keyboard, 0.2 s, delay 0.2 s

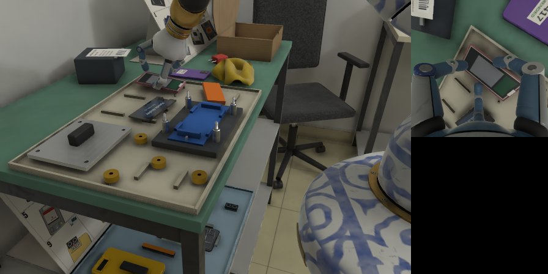R -135 306 850, -44 84 30, 83 52 -23, 55, tips 0 -32 138, 34 15 140, -33 16 140. Base. Camera 1208, 0 51 86, 100 1 0

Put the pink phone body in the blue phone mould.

> d7 r22 s12 i7 q12 l6 x15
